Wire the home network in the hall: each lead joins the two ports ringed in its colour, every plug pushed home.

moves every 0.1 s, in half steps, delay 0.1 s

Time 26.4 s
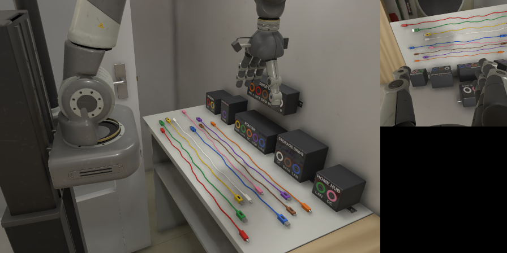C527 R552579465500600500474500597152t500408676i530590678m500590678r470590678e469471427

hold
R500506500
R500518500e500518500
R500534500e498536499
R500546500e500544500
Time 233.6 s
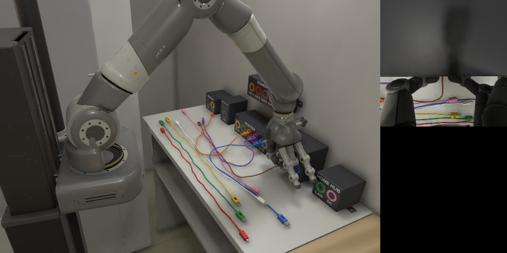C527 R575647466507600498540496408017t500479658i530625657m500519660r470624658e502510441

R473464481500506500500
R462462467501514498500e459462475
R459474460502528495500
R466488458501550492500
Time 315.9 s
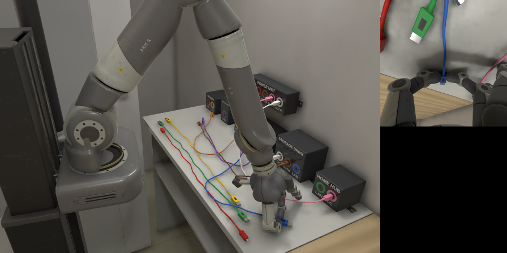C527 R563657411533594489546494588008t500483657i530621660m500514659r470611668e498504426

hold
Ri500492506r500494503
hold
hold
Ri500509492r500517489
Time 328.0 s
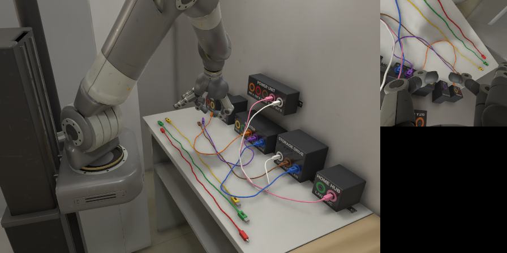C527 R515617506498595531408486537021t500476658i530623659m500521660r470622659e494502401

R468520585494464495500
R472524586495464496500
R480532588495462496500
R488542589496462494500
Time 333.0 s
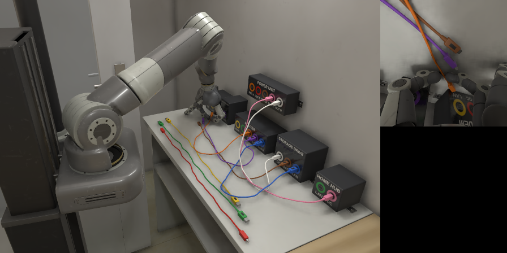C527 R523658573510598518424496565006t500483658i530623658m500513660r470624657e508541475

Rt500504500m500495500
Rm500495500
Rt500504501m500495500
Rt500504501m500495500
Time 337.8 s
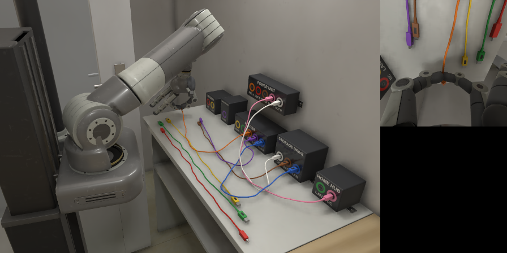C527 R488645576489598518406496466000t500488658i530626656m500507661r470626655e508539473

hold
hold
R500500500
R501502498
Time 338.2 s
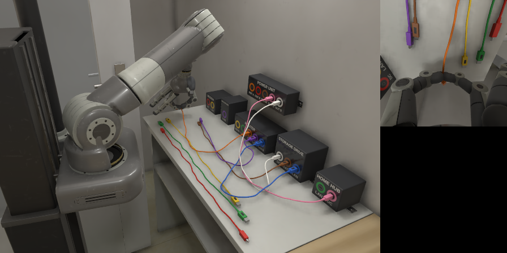C527 R488644576489598518406496466000t500488658i530626656m500507661r470626655e507539473

R502516495500498500500
R505532489500496500500
R510544483500496500500
R511544476500496500500
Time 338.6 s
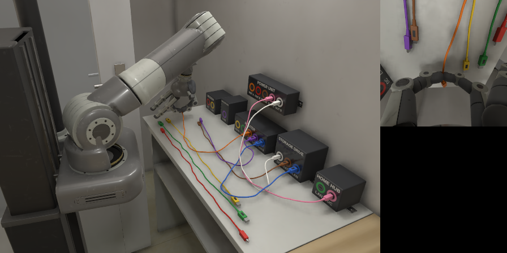C527 R489651574489598517407496464000t500488658i530626656m500507661r470626655e509541473

R511534476
R512524479501498498500
R506512487
hold
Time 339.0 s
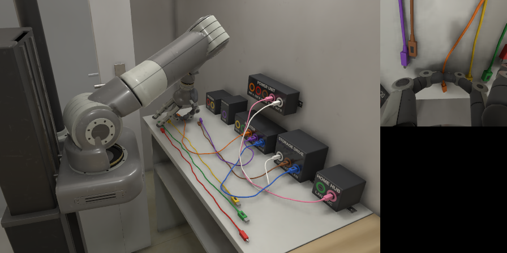C527 R491656570489598517408496462000t500488658i530626656m500507661r470626655e511543471

hold
hold
hold
Rt500498500i500499500m500497496r500498502
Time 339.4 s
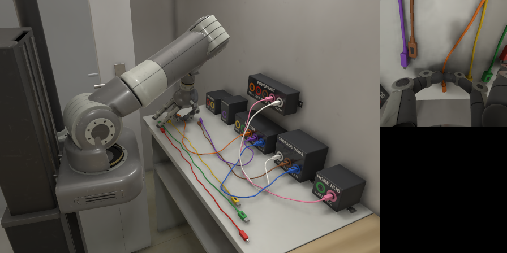C527 R491656570489598517408496462000t500488658i530626656m500507661r470626655e511543471

Rt500488500m500516499
Rt500485500i500501499m500520498
Rt500488500i500497503m500517500
Rt500496500m500505501
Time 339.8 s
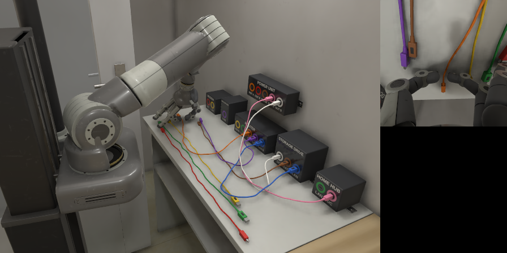C527 R491656570489598517408496462024t500476658i530622660m500523659r470625657e511543471

Ri500499501m500498501
Rt500502500i500501499
Ri500502498
Ri500502498
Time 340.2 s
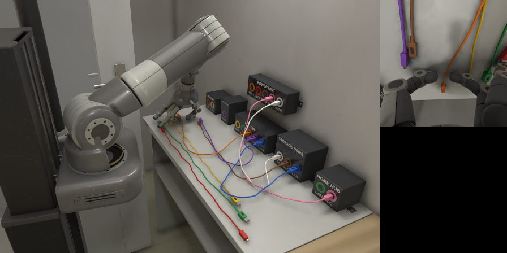C527 R491656570489598517408496462022t500476657i530620661m500522660r470624657e511543471

Ri500503496
Ri500504495
R501498498i500506494
R503486499t500502499i500504496m500496498r500498502
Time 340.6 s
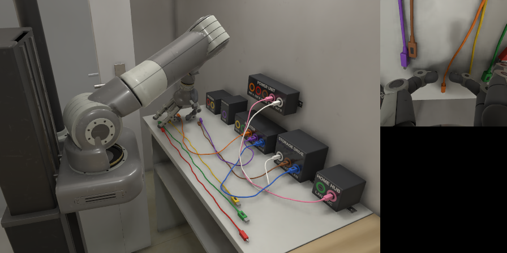C527 R491656570489598517408496462022t500476658i530620661m500522660r470624657e511542471

R504472500t500506498i500500499m500490496r500493506
R519462497500504500500t500508496i500496503m500486494r500493506e505488485
R534460493500510500500t500499501i500508493m500503502r500502498
R549468494500516500500
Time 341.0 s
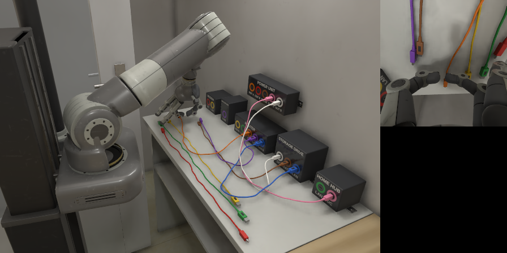C527 R495649569490598518406496466007t500481656i530616665m500512656r470619662e512539468

R557482495500520500500i500510491
R557494495500520500500i500503497
R551502494500518500500r500501499
R537502497500510500500
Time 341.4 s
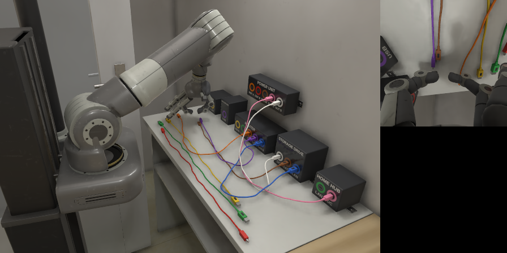C527 R507646568492598519402496480019t500477658i530625657m500520660r470624657e514538464

R525504498500504500500
R516504498
R509502500
hold
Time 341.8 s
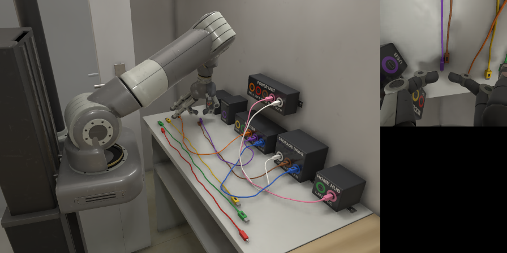C527 R511647568492598519402496482020t500477658i530625657m500520660r470624657e514539464

hold
R500498500
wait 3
R500520500500502500500
R501540498
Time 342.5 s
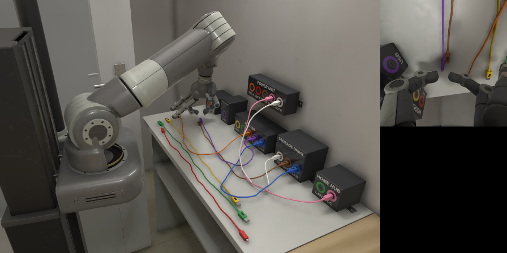C527 R511647568493598519402496482020t500477658i530625657m500520660r470624657e515540464

R500540500499502502500
R500528500
R500514500
hold
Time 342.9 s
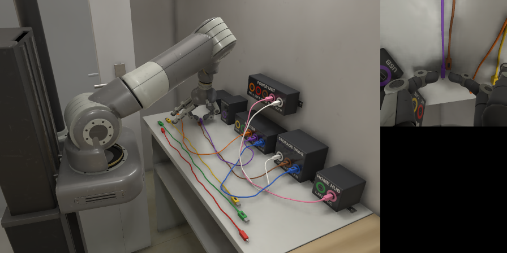C527 R511655568492598519402495483020t500477658i530625657m500520660r470624657e515544466

hold
Rt500505500m500496500
Rt500506500m500495500
Rm500495500
Rt500504500m500495500
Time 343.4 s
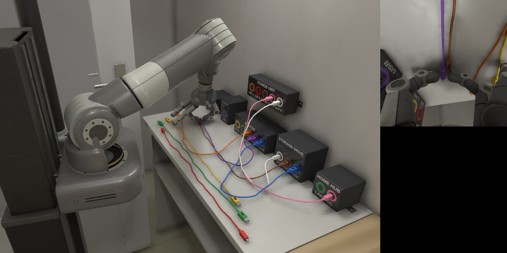C527 R511655568492598519402495483012t500481658i530625657m500517660r470624657e515544466

Rt500503500m500495500
Rt500503500m500495500
Rt500499500m500499500
Rt500502498i500498502m500496497r500498502
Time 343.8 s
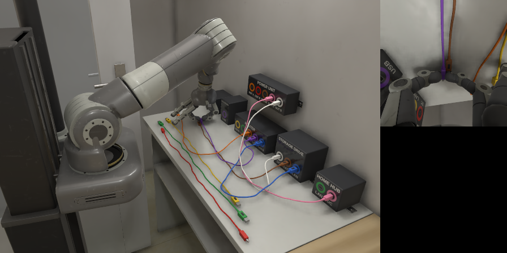C527 R511655568492598519402495483005t500484659i530625657m500513661r470624657e515544466

Rt500505496i500493506m500491494r500493506
Rt500508495i500493506m500488493r500493506
Rt500507496i500492506r500492506
Rt500508496i500492506m500488494r500492506
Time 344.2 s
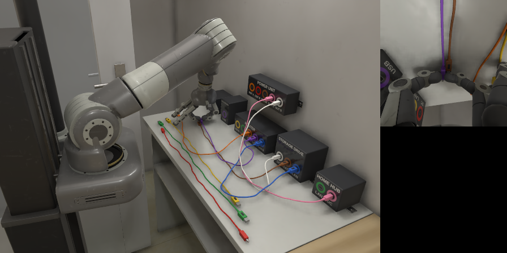C527 R511655568492598519402495483003t500484657i530619662m500511659r470618662e515544466

Ri500492506r500492506
Ri500492505r500492505
Rt500508496i500492505r500492505
Ri500492505r500492505
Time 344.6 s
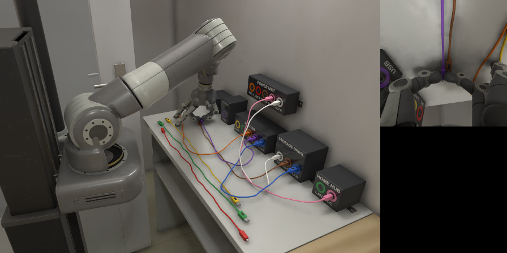C527 R511655568492598519402495483003t500485657i530609669m500511659r470608669e515544466

Ri500492505r500492505
Rt500506497i500508495m500490495r500508495
Ri500508495r500508495
Ri500508495r500508495
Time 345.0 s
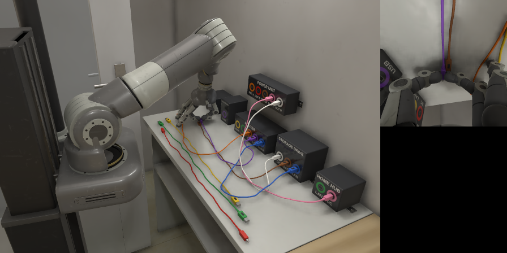C527 R511655568492598519402495483003t500485658i530609669m500511660r470607671e515544466

Ri500508494r500508494
Ri500507495r500508494
Ri500506495r500508494
Ri500505496r500508494
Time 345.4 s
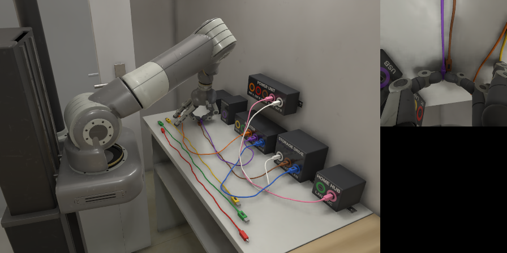C527 R511655568492598519402495483003t500485658i530618663m500511660r470616664e515544466

Ri500505496r500507494
hold
hold
R503488493
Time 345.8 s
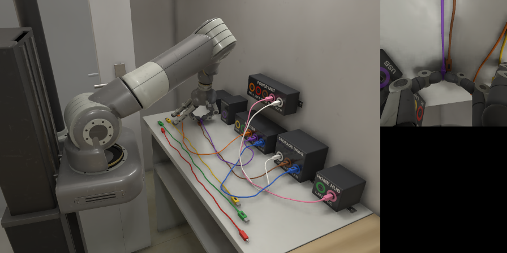C527 R511655568492598519402495483003t500485658i530623659m500511660r470621660e515544466

R508478486500496500500
R514482473500486500500
R519492463500476500500
R519496458500470500500e524506461
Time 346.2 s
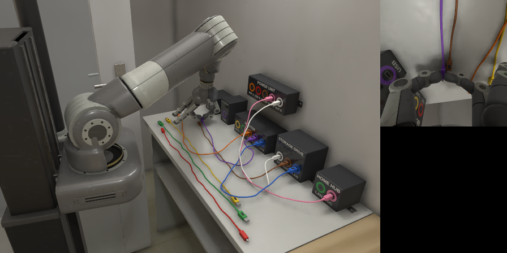C527 R514652563491598518403496476003t500485658i530623659m500511660r470620661e517541461

R517498457500470500500e522506462
R514502454500478500500
R512504453500488500500
R511506452499494502500
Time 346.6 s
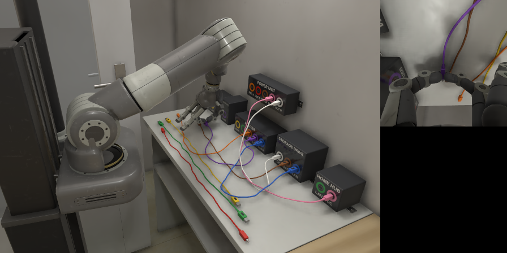C527 R517652553488598517410496458003t500485658i530623659m500511660r470620661e521541452

R511508457
R508512468
R503514479
R501510492
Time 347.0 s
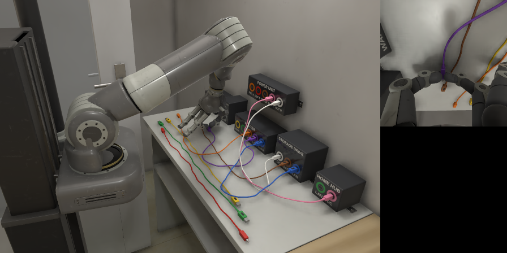C527 R519654545487598516410495456003t500485658i530623659m500511660r470620661e523540447

hold
R501504498
hold
Rt500505498i500502498m500493496r500502498
Rt500502499i500501499m500497499r500501499
Rt500499500i500501500m500501500r500501500
Rt500498500m500502500
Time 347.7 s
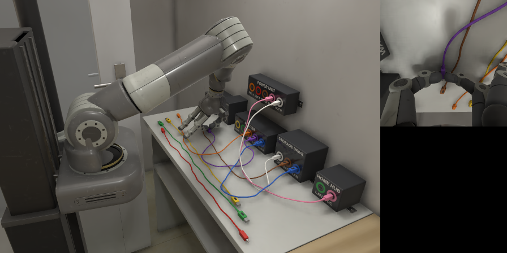C527 R519655545487598516410495456003t500485658i530622659m500511660r470619662e523540446

Rt500496500m500504500
Rt500495500i500501499m500505500r500500501
Rt500494500i500502498m500507500r500503498
Rt500497500r500503497
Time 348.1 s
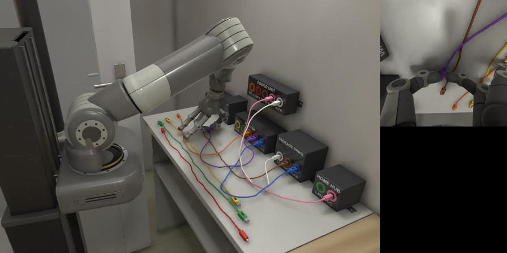C527 R519655544487598516410495456013t500480658i530621660m500516660r470621661e523540446

Ri500503497r500504497
Ri500504496r500504496
hold
Ri500505496
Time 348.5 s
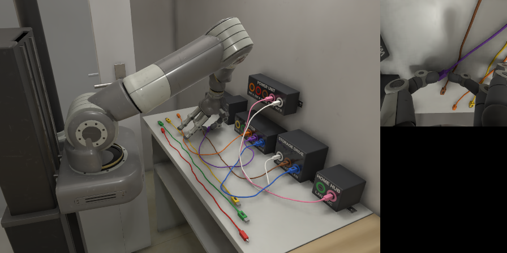C527 R519655544487598516410495456018t500478657i530621660m500519660r470623658e523540447

hold
Ri500503497
R500498500
R504496502
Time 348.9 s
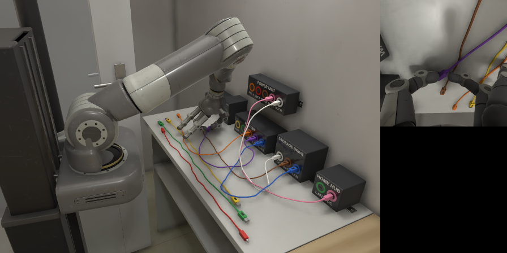C527 R519655544487598516410495456018t500478658i530625657m500520660r470624657e523540447

R507496503
R509496504
R509498504
R509500504
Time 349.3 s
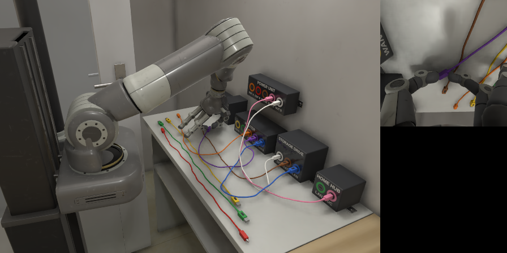C527 R521654545487598516410495456018t500478658i530625657m500520660r470624657e523541447

R509500504
R509500504
R507500503
R505500502
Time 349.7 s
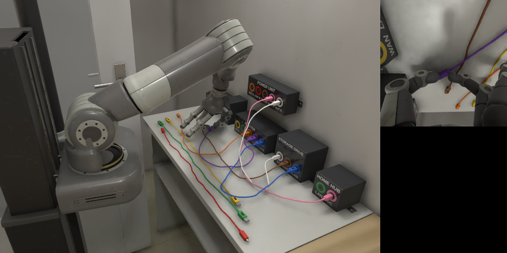C527 R523654546487598516410495456018t500478658i530625657m500520660r470624657e523542448

R502496501
R497482503
R490470508501502498500
R475466522501510498500
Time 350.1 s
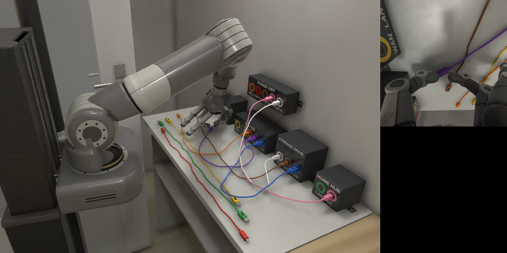C527 R522651547488598516410496457018t500478658i530625657m500520660r470624657e522539448

R461470537500520500500
R455480546500526500500e480488535
R460488545500526500500
R469492534500518500500
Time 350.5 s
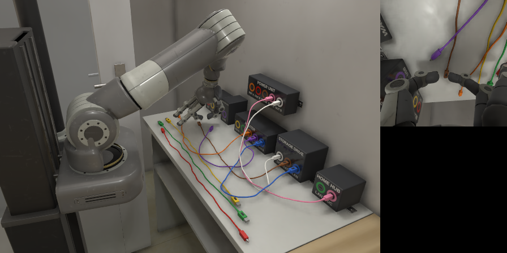C527 R513646556491598518404496473018t500478658i530625657m500520660r470624657e518536454

R479494523500508500500
R488498512
R493500506
hold
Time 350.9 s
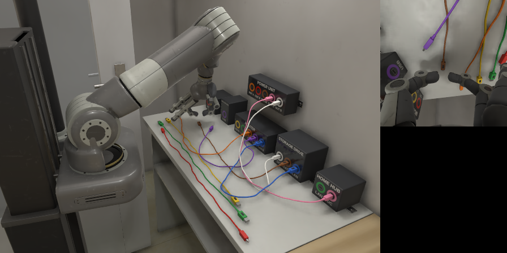C527 R510645560491598518403496477018t500478658i530625657m500520660r470624657e516536458

hold
hold
R513502486500518500500
R526504472500534500500
R530502467500544500500
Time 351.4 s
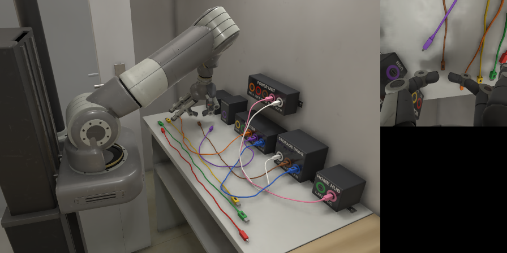C527 R512646558493598519401496486018t500478658i530625657m500520660r470624657e516534455

R530502467500550500500
R528506467500554500500
R527512468500552500500
R522526475500540500500
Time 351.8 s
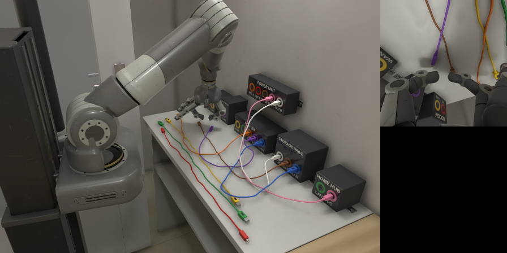C527 R518647551501598520403496525018t500478658i530625657m500520660r470624657e513527452

R516538483500526500500
R509536491500512500500
R502526496e509514504
R500514500
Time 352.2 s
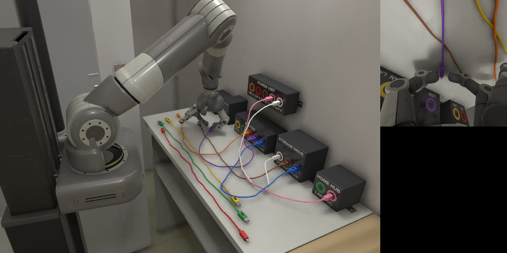C527 R522654548504598520409495541018t500478658i530625657m500520660r470624657e514529454

R500504500
hold
hold
Rt500504500m500496500
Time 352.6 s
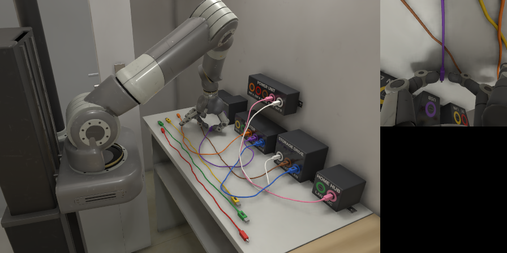C527 R521655548504598520409495541018t500478658i530625657m500520660r470624657e514530454

Rt500505500
Rm500496500
Rt500504500m500495500
hold
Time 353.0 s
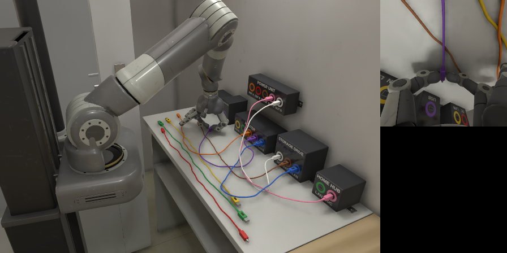C527 R522655548504598520409495540008t500483658i530625657m500515660r470624657e514530454

Rt500503500m500495500
Rt500500499i500499501m500498499
Rt500503497i500495505m500494496r500495504
Rt500506496i500493506m500490493r500493506
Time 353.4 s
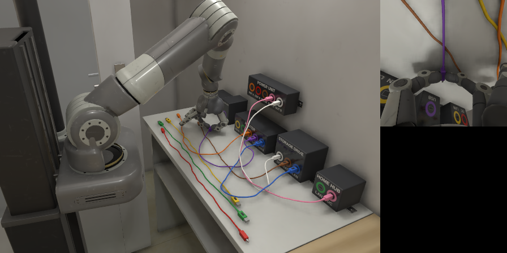C527 R521655548504598520409495540005t500484657i530624658m500512660r470623658e514530454

Rt500507496i500493506m500489493r500492506
Rt500507496i500492506m500489494r500492506
Ri500492506m500489495r500492506
Ri500492506r500492505
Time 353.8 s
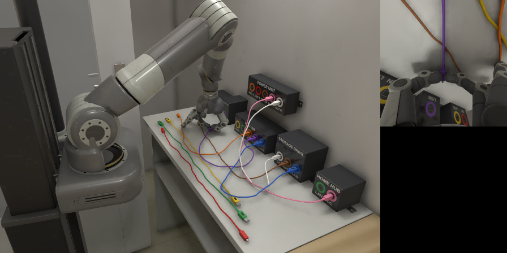C527 R521655548504598520409495540003t500484657i530614666m500511658r470614665e514530454

Rt500508496i500492505r500492505
Ri500492505r500492505
Ri500494504m500489495r500492505
Ri500493504m500488494r500492504
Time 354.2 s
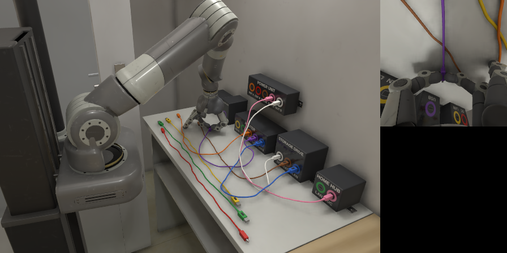C527 R521655548504598520409495540003t500485657i530607670m500511659r470604672e514530454

Ri500507495r500507496
Rr500508495
Ri500508495r500508495
Ri500508494r500508495
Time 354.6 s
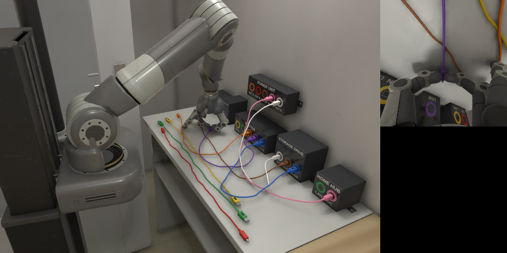C527 R522656548504598520409495541003t500485657i530614666m500511659r470609669e514530454

Ri500508494r500508495
Ri500503497r500508494
Rr500508494
Ri500503497r500508494
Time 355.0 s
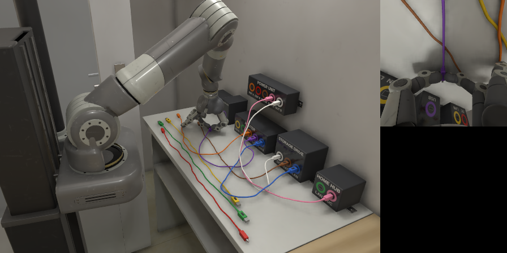C527 R522655548504598520409495540003t500485657i530616664m500511659r470618662e514530454

hold
hold
R497486501500498500500
R490472502500494500500
R474474504500480500500
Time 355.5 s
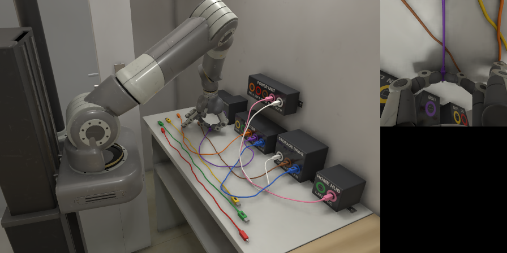C527 R521653548504598520408495539003t500485657i530616665m500511659r470624658e513528453

R460486506500466500500
R454494510500456500500
R454498510500450500500
R456500511500450500500
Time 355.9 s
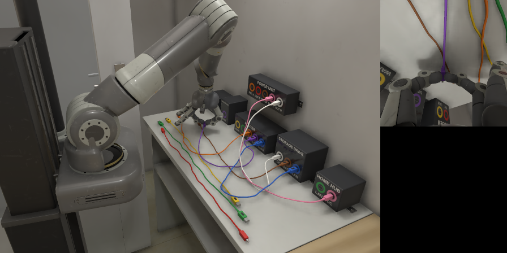C527 R512650549498598521401496512003t500485657i530616665m500511659r470624658e514529452

R458500516500450500500
R462504525500454500500
R465510533499462502500
R470514537499478502500
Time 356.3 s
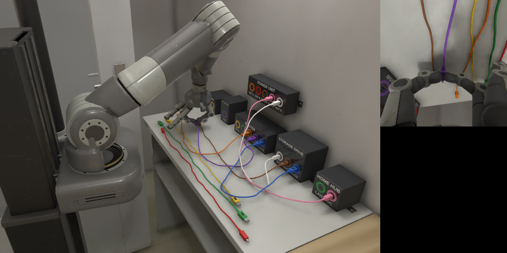C527 R503651554491598518403496476003t500485657i530616665m500511659r470624658e516535457

R474514534500492500500
R482516525
R492514518e502518514
R497510507e505514504
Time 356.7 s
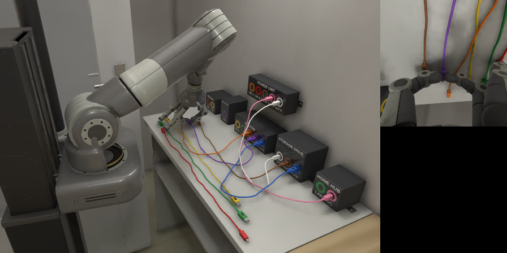C527 R498654560490598517405496469003t500485657i530616665m500511659r470624658e515539463

R499502502502500501500e500502500
Re501500498
Ri500503497r500503497
hold
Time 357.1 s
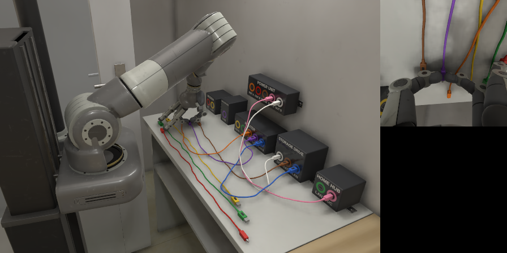C527 R498655561489598518405495469003t500485657i530616665m500511659r470624658e515540463

Ri500503497
Ri500503498r500503497
Rt500496500i500511490m500506501r500501499
R500502500t500492501i500512489m500510501
